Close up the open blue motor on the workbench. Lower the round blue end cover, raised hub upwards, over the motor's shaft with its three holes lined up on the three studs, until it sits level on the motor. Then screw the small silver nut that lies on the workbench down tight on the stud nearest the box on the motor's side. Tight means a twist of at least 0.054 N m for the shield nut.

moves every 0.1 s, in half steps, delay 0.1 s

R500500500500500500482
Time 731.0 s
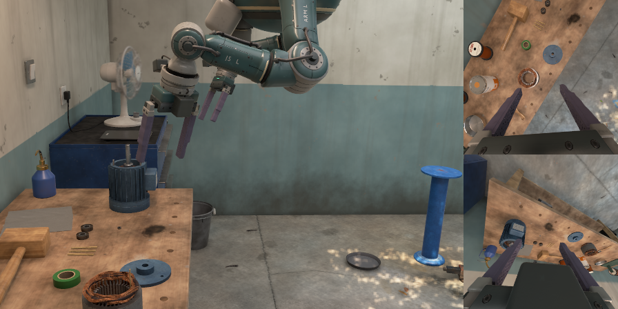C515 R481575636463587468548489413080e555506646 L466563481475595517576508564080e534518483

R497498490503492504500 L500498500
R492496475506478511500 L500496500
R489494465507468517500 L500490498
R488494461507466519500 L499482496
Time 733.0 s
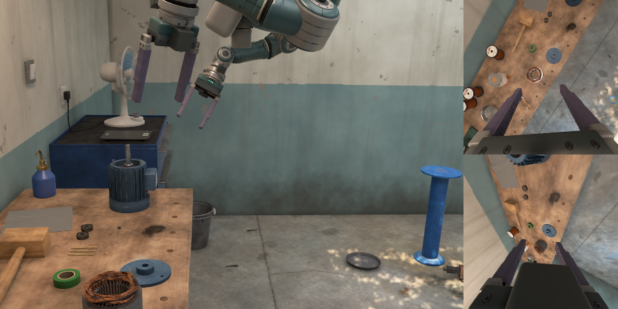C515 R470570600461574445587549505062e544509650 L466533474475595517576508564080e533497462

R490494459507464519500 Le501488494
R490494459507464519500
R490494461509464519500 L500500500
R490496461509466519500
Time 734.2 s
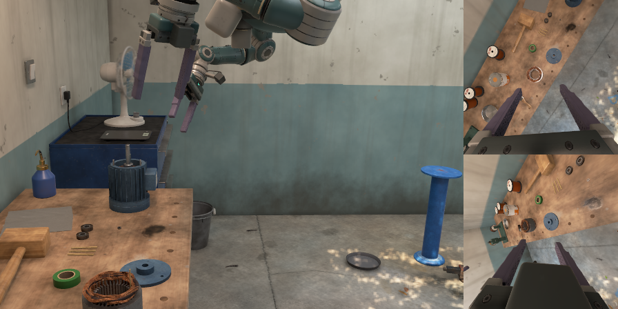C515 R463566576477572435533569565062e523516648 L466532473475595517576508564080e533495461

R492494461509466519500
R490494461509464519500
R490496461509464521500
R490496463507466519500
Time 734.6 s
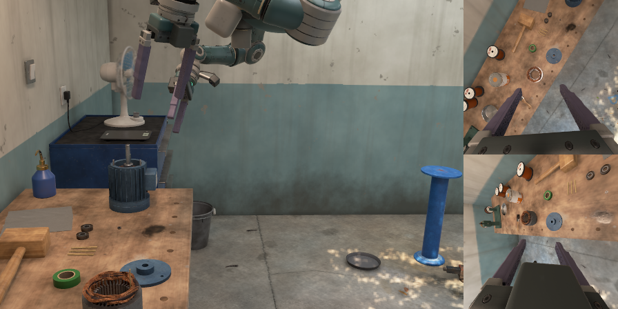C515 R461565568484573434506568574062e514518644 L466532473475595517576508564080e533495461

R490496463509466519500
R490496463509466519500
R490496461509464521500
R490494463507464519500
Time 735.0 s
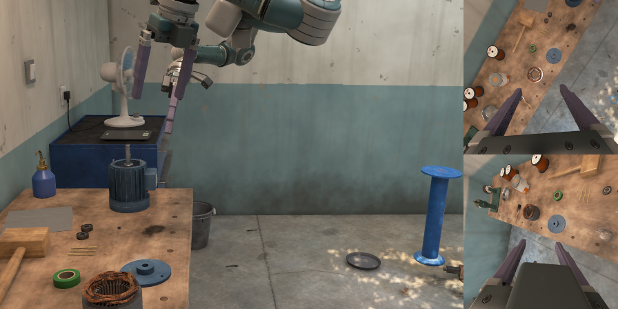C515 R460565560490576435479562576062e506519639 L466532473475595517576508564080e533495461

R488494463507464519500
R490496463509466519500
R490496461509466521500
R490496463509466521500
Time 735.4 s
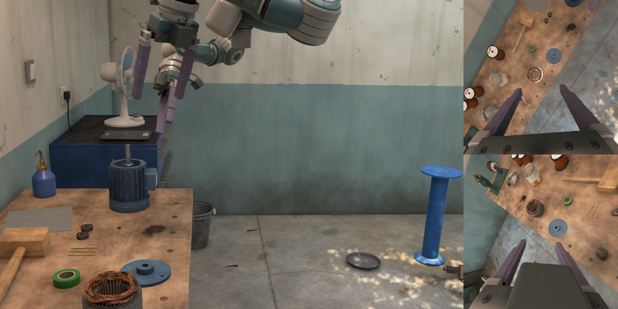C515 R458564552495578438452553570062e498518633 L466532473475595517576508564080e533495461

R488496463509464519500
R488496463509464519500
R489496465507464519500
R491496465507466519500
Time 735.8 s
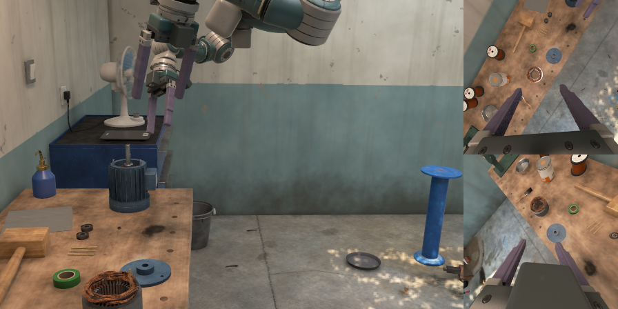C515 R455563545499582442429540558062e490516625 L466532473475595517576508564080e533495461

R489496465509466519500
R488496463509466521500
R488496463509466521500
R488496463509464519500
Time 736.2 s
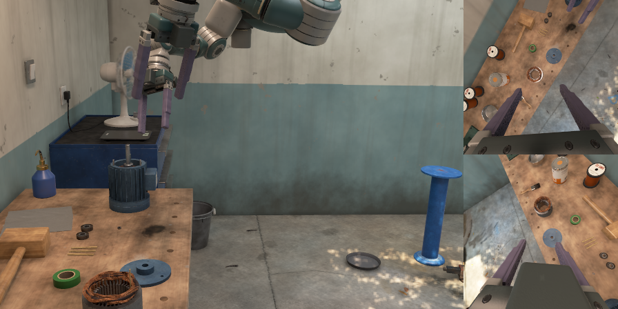C515 R453563537501585447412526540062e484513616 L466532473475595517576508564080e533495461

R488496463509464519500
R489496465507466519500
R488496463507466521500
R486496464507466521500
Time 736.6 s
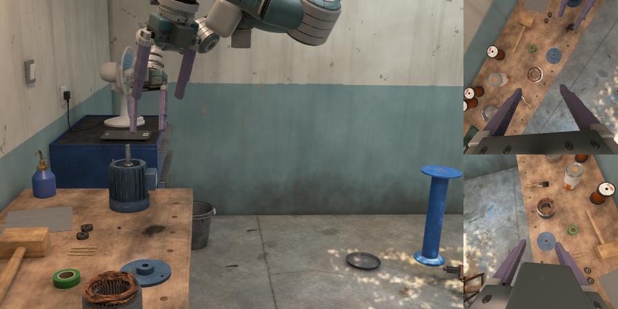C515 R451562530502588453402512518062e479508607 L466532473475595517576508564080e533495461

R489496469507470517500
R491496479506478511500
R496498488503488508500
hold
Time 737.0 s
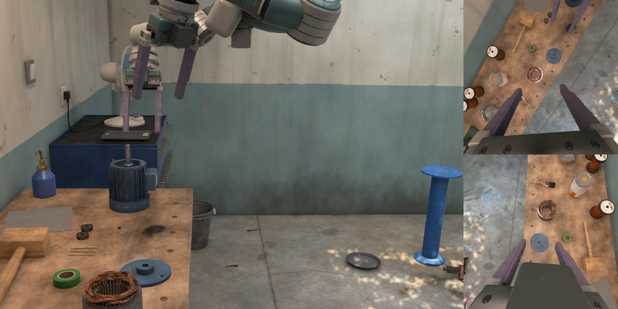C515 R449561524501590457400501499062e477503598 L466532473475595517576508564080e533495461

R500500498
hold
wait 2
R500504500 L500504500
R500512500e500512498 L500512500e500512500
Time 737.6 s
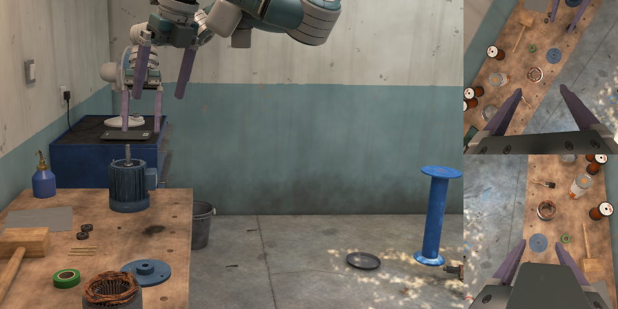C515 R448561524501590457400500498062e477502597 L466532473475595517576508564080e533495461

R500522500e500522500 L500522500e500522500
R500530500e498532500 L500530500e500532498
R500538500e498538500 L500536500e500538498
R500546500e500544500 L500544500e500544500
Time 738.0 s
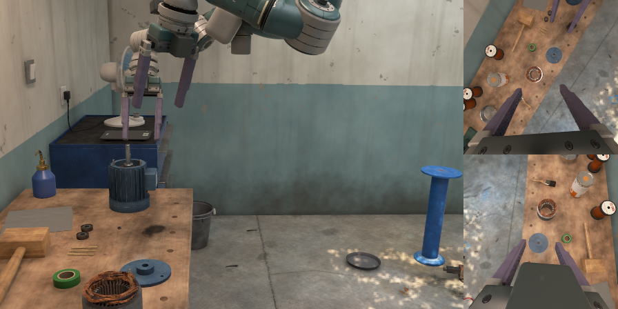C515 R448566524501590457400500498062e477506597 L466537473475595517576508564080e533498461

R500552500e502546498 L500552500e502548502
R500554500e503546495 L500556500e503548504
R502550500e502544498 L500550500e502546502
R500544500e500542500 L500544500e500544500
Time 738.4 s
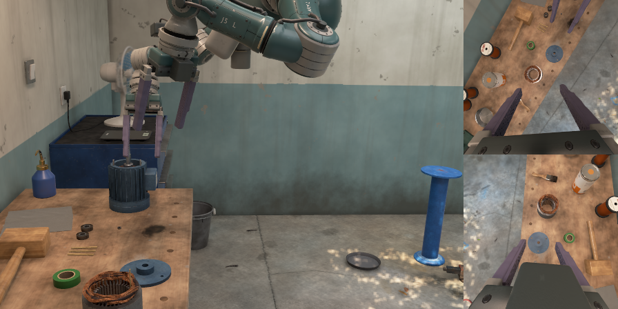C515 R449577524501590457400500498062e477515597 L466548473475595517576508564080e534508461

R498538500e498542500 L500538500e500542498
R500544500e500544500 L500544500e500544500
R500542500e500544500 L500542500e500544500
R500542500e500542500 L500542500e500542500
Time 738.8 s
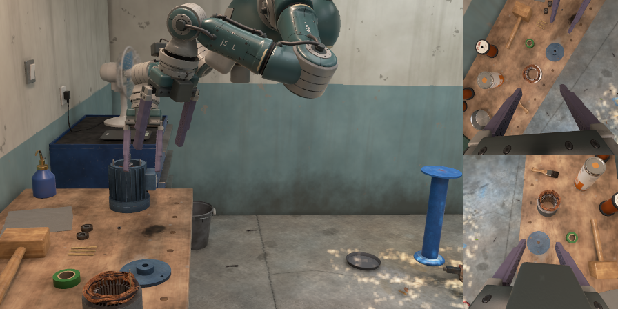C515 R449586524501590457400500499062e477524597 L466557473475595517576508564080e534517461

R500542500e500542498 L500542500e500542500
R500542500e500542498 L500542500e500542500
R500542500e500542500 L500542500e500542500
R500540500e498542500 L500540500e500542500
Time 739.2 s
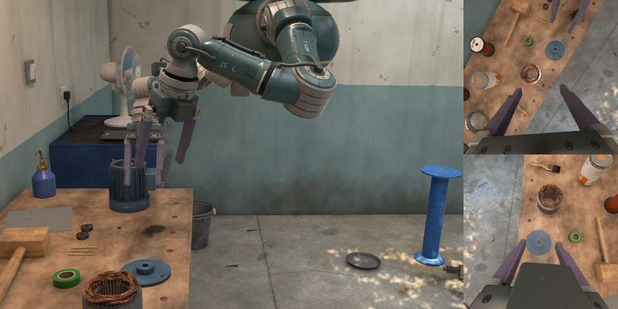C515 R449594524501590457400500498062e477533597 L466565473475595517576508564080e534525461

R500542500e498542500 L500542500e500542500
R500540500e500542500 L500540500e500542500
R500540500e500542498 L500540500e500540500
R500540500e500540498 L500540500e500540500
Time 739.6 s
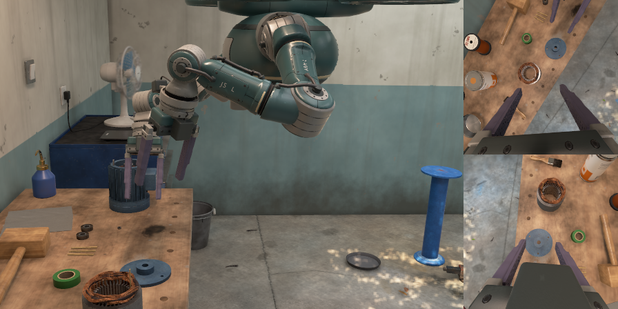C515 R448603524501590457400500499062e477541597 L466574473475595517576508564080e533534461

R500542500e500540498 L500542500e500540500
R500540500e500540500 L500540500e500540500
R500540500e500540500 L500540500e500540500
R500538500e498540500 L500538500e500540500
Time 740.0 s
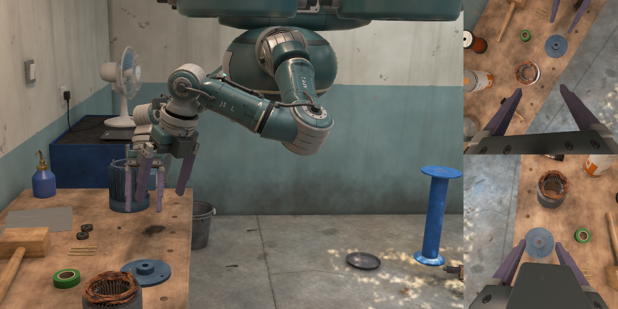C515 R449611524501590457400500498062e477550597 L466582473475595517576508564080e533542461

R500542500e500542500 L500542500e500542500
R500542500e500542500 L500542500e500542500
R500542500e500542498 L500542500e500542500
R500540500e500542500 L500542500e500542500
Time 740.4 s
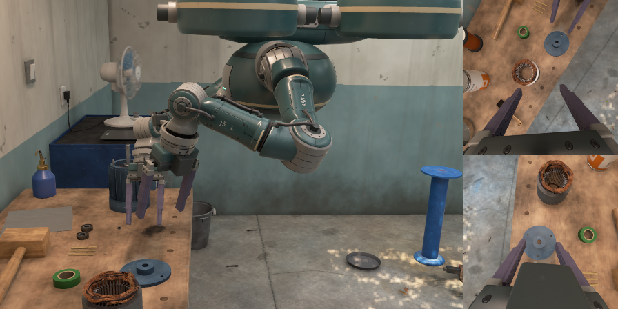C515 R449619524501590457400500499062e477558597 L466590473475595517576508564080e533551461

R500542500e500542500 L500542500e500542500
R500542500e500542500 L500542500e500542500
R500540500e498540500 L500540500e500540498
R500540500e500542500 L500542500e500542500
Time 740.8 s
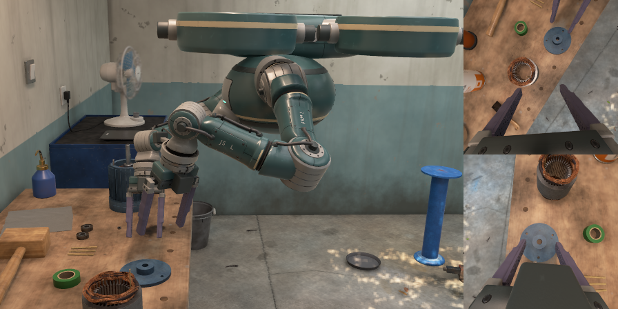C515 R449628524501590457400500499062e477567597 L466599473475595517576508564080e533559461

R500542500e500542500 L500542500e500542500
R500538500e498540500 L500536500e500540498
R500528500e496538503 L500528500e497536496
R500520500e496528503 L500520500e497526496
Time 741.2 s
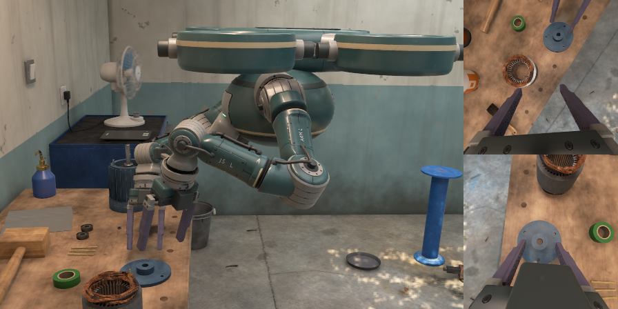C515 R448636524501590457400500499062e477575597 L466607473475595517576508564080e533567461

R500512500e498514500 L500510500e500514498
Re500504498
hold
hold
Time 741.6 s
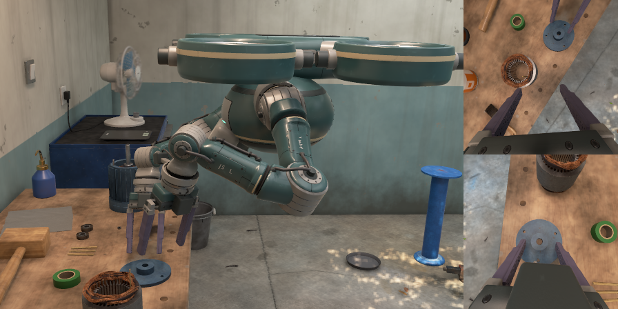C515 R448637524500590457400500499062e477579597 L466608473475595517576508564080e533571461

hold
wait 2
R503516495
R505532491
R504538489
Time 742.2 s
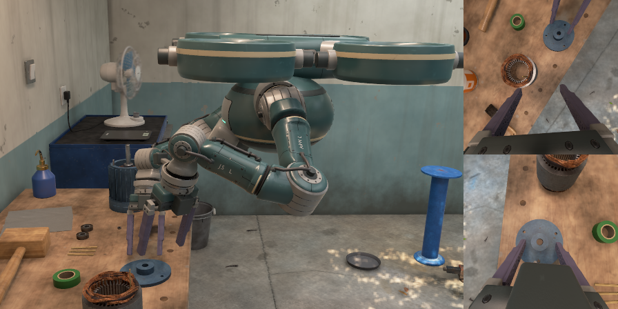C515 R449639523501590457400500499062e477579597 L466608473475595517576508564080e533571461

R501534492
R499528494
R499524494
R499514496
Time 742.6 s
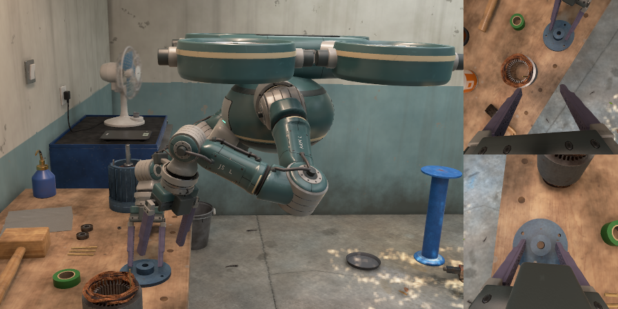C515 R449646522501590457400500498062e479580592 L466608473475595517576508564080e533571461

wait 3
R500500500500500500460
R500500500500500500460
R500500500500500500460
hold
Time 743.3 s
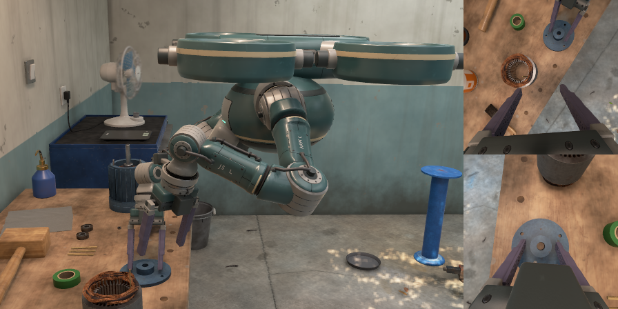C515 R449647521501590457400500498059e480579591 L466608473475595517576508564080e533571461

R500500500500500500460
R500500500500500500460
R500500500500500500490
R500500500500500500490
R498488502500504500490
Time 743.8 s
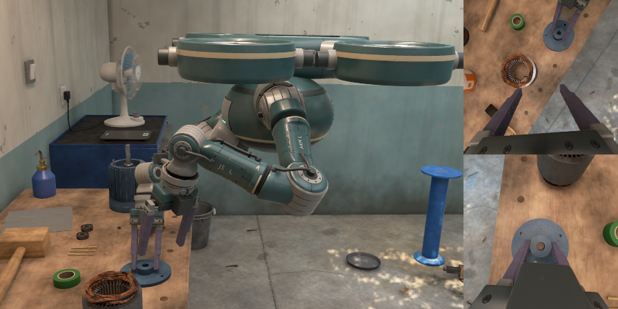C515 R449647521501590457400500498043e480579591 L466608473475595517576508564080e533571461

R497464507500512500500
R492432511500522500500
R489404518500530500500
R487390522500534500500
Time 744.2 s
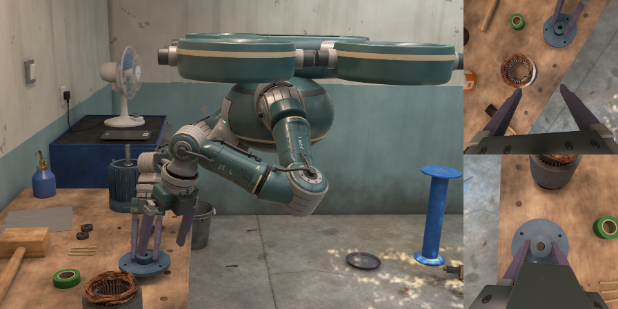C515 R448638523496591458400500509043e478580596 L466608473475595517576508564080e533571461

R488386524498536500500
R484390531498538498500
R478396544498538498500
R476412552500536500500
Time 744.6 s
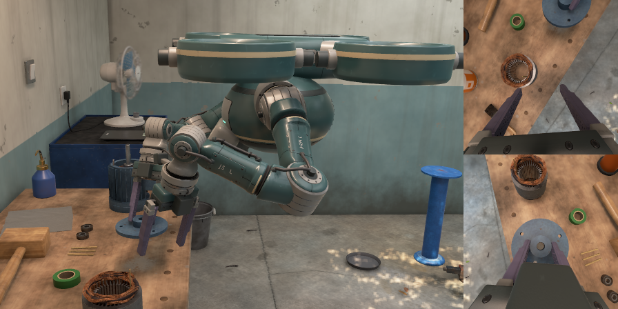C515 R446616529485590460406500534043e474577603 L466608473475595517576508564080e533571461

R476432554500534500500
R476448554500534500500
R476460556500536500500
R475466559500538500500
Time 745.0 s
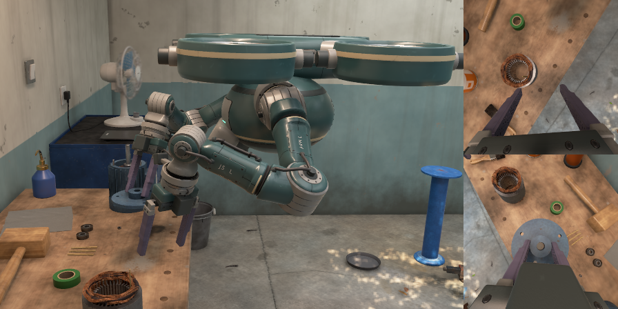C515 R441603540476590465417500556043e471574608 L466608473475595517576508564080e533571461

R473470563500540500500
R472472567500540500500e492486538
R471476571500540500500e490476550
R469480576500540500500e488466556
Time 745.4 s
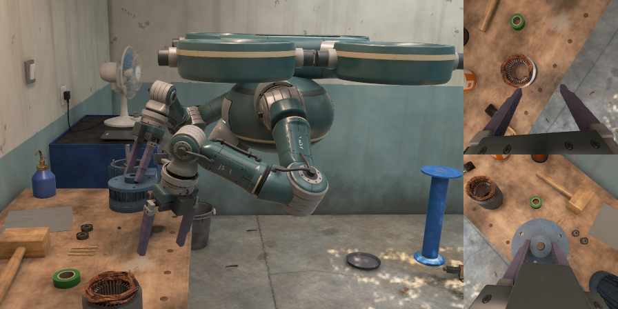C515 R436598553467590473436500577043e470572614 L466609473475595517576508564080e533571461

R469482578500538500500e491462560
R470484582500538500500e497468557
R468482584500540500500e500468555
R469484586500540500500e503470548
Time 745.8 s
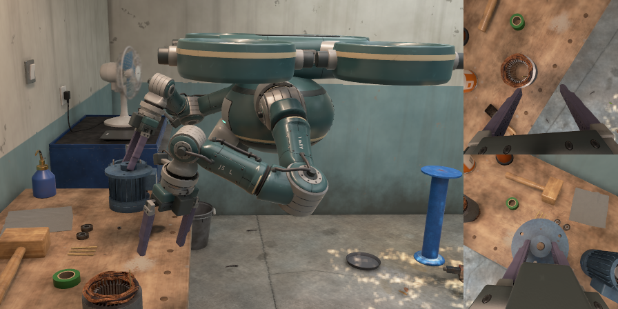C515 R429595570461590482460500591043e468566626 L466608473475595517576508564080e533571461

R468484584500538500500e507476543
R470484583500540500500e508478539
R470484583500540500500e508474537
R473486577502536502500e509478533
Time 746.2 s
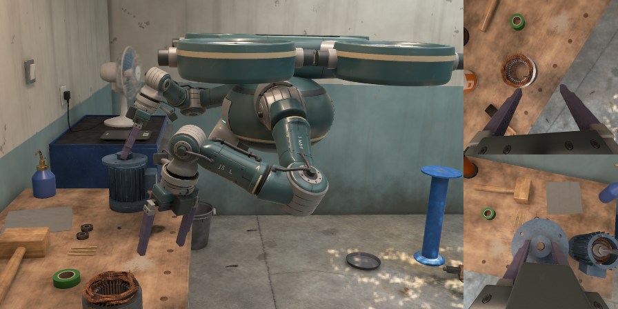C515 R423592587458591494487501599043e469561636 L466608473475595517576508564080e533571461

R477488562500528502500
R484490543500520500500
R490492528500514500500
R496494513
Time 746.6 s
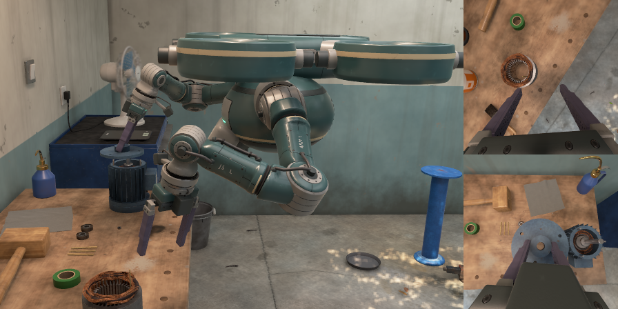C515 R419590598458591502505500600043e471557641 L466608473475595517576508564080e533571461

hold
hold
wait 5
R497498521500508500500
R495498547500516500500
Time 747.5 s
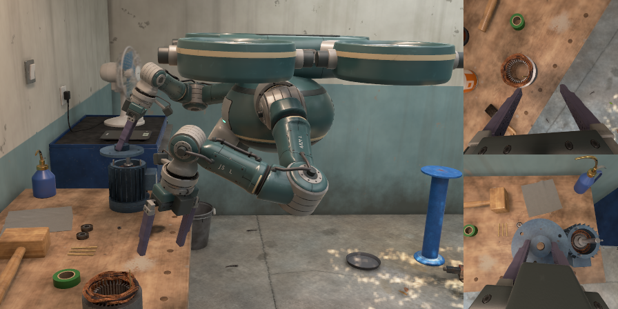C515 R419590599457590503507500600043e471557641 L466608473475595517576508564080e533571461

R492498576500526500500
R492498590500532502500
R491498599502536502500
R491500597502534500500
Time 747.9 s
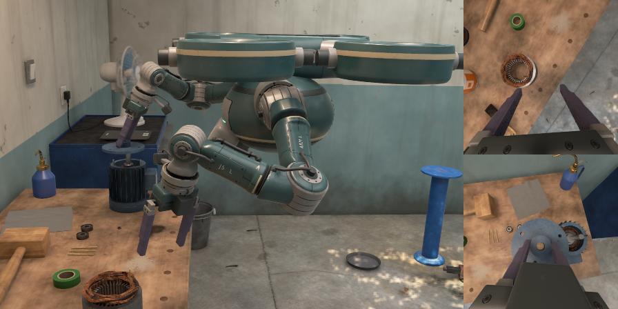C515 R417590612458590509523501597043e475557647 L466608473475595517576508564080e533571461

R491498586500530500500
R493498572500526500500
R494500556500518500500
R496504539502510500500
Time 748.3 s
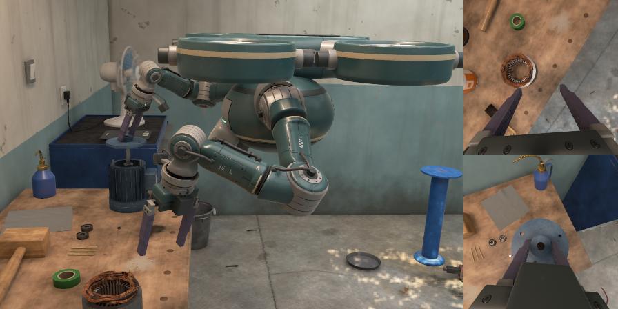C515 R416590630461590518543500590043e479556652 L466608473475595517576508564080e533571461

R496508529
R497508521
R500504512
hold
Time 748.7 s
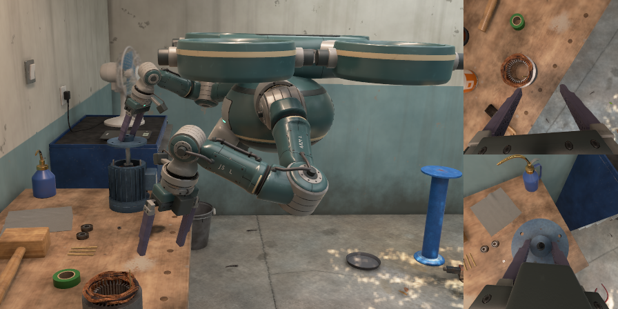C515 R415592637463590521547499588043e481556654 L466608473475595517576508564080e533571461

R500498500
hold
hold
R498506500
R498518500
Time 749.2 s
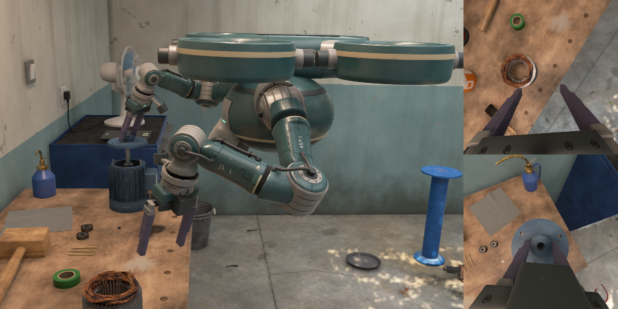C515 R415592637462590521547499588043e481556655 L466608473475595517576508564080e533571461

R498534500
R500544500
R500542500e509510505
R500534500
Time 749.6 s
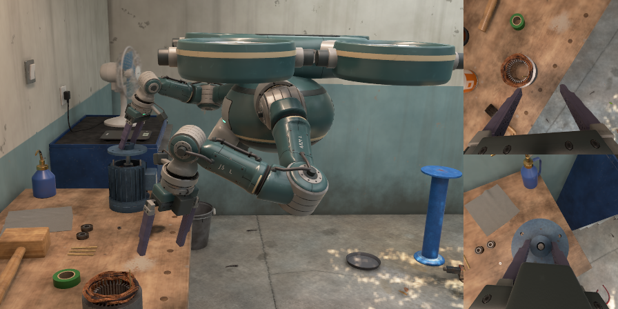C515 R415600638462590521547499588043e482559655 L466608473475595517576508564080e533571461

R500518500
hold
hold
hold
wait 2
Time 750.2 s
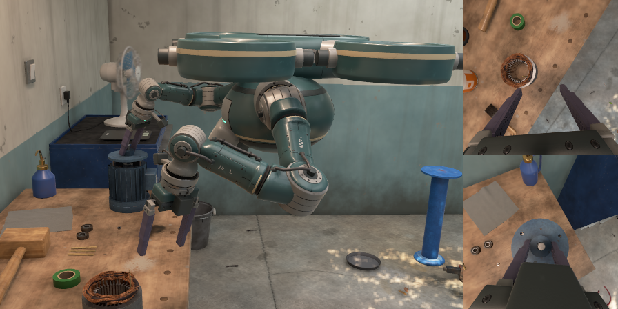C515 R415604637462590521547499588043e483560655 L466608473475595517576508564080e533571461

R498496502
hold
R498496500
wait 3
R500504500
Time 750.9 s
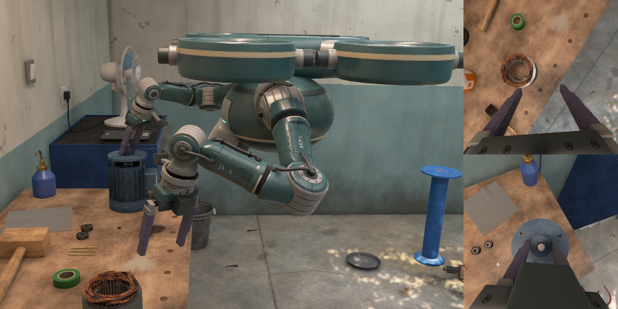C515 R415604638462590521547499588043e483560655 L466608473475595517576508564080e533571461

R500510500
R500516500
R502520500
R500526500498500500500
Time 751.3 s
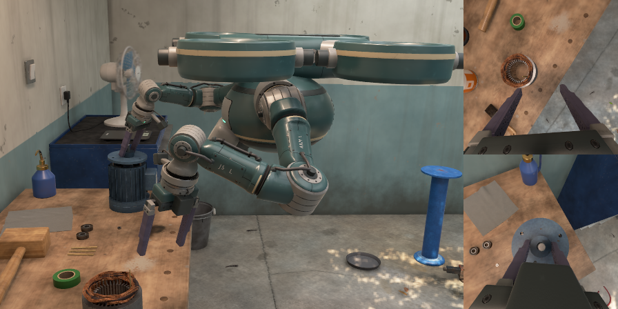C515 R415605637462590521547499588043e483561655 L466608473475595517576508564080e533571461

R500530502
hold
hold
hold
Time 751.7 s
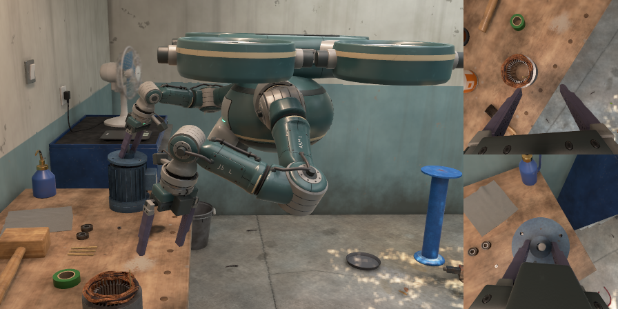C515 R415606637462590522547498588043e483561655 L466609473475595517576508564080e533571461

R500518502
R500508502
R500500502493500495500
R500494502493500491500
R500488502492500489500 L500500500
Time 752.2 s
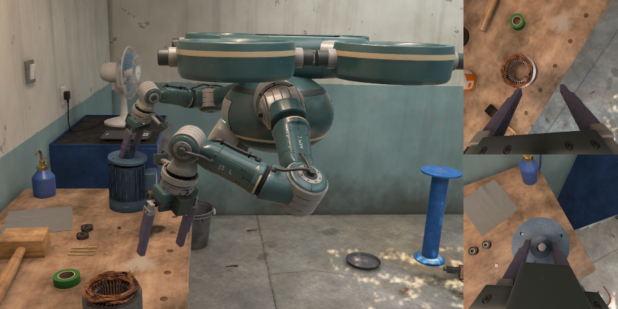C515 R415606637463591521547499588043e483561655 L466609473475595517576508564080e533571461

R500484500492500489500
R498486500495500491500
hold
hold
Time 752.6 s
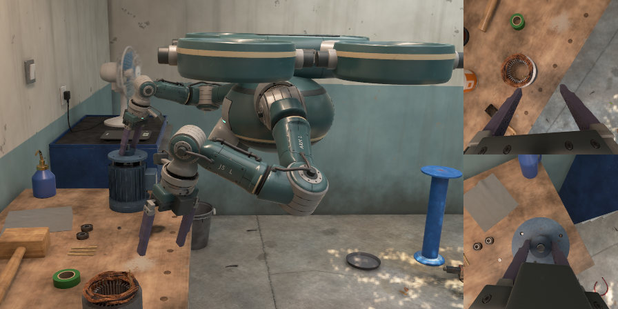C515 R415604638470594516547500588043e481559653 L466608473475595517576508564080e533571461

R500498500
hold
R500500500498502500500
R502502500494502499500
R502504500494502499500
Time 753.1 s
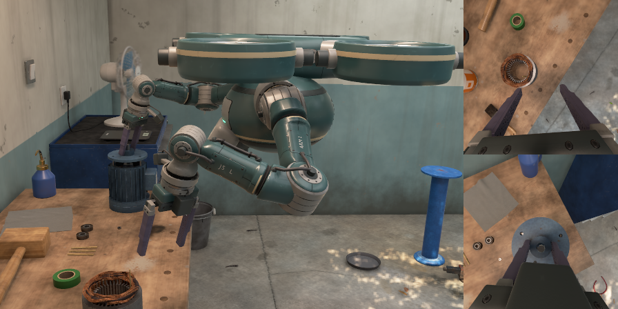C515 R415604638471594516547500588043e480559653 L466609473475595517576508564080e533571461

R500506502
R500506500
hold
hold
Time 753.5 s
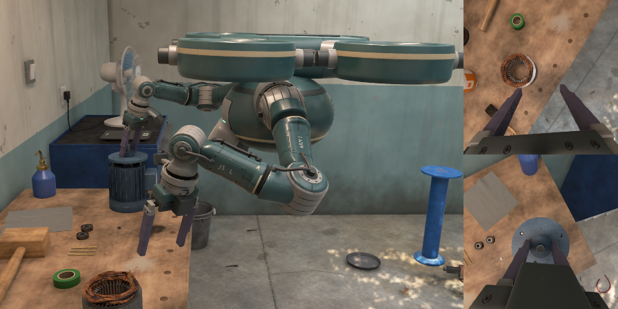C515 R415606638472595513548502588043e481560654 L466609473475595517576508564080e533571461

hold
R498506500
R498514500
R500520500
R500516500
